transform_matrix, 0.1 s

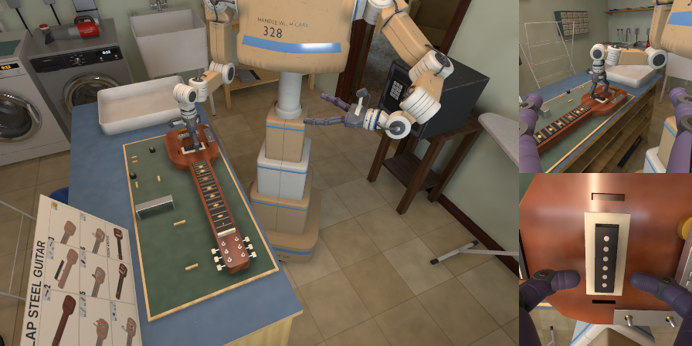R 296 -350 75, 1 -1 -100, -82 -57 0, 46, tips 0 -31 130, 0 31 131. L 381 129 372, -25 -97 -7, -97 25 0, 126, tips 0 75 146, 0 -74 147. Base. Camera 1181 129 888, -68 -15 -71, -22 98 -1
right matrix: 0.569 -0.822 0.014 0.296 -0.822 -0.569 -0.013 -0.350 0.018 -0.004 -1.000 0.075; gripper: 0.046; thumb: 0.000 -0.031 0.130; index: 0.000 0.031 0.131
left matrix: -0.014 -0.968 -0.252 0.381 -0.067 0.252 -0.965 0.129 0.998 0.004 -0.069 0.372; gripper: 0.126; thumb: 0.000 0.075 0.146; index: 0.000 -0.074 0.147
base: 0.000 0.000 0.000

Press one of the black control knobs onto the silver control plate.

right matrix: 0.569 -0.823 0.012 0.295 -0.822 -0.569 -0.012 -0.350 0.016 -0.003 -1.000 0.105; gripper: 0.047; index: 0.000 0.032 0.131
left matrix: -0.012 -0.968 -0.252 0.381 -0.068 0.252 -0.965 0.129 0.998 0.005 -0.069 0.372
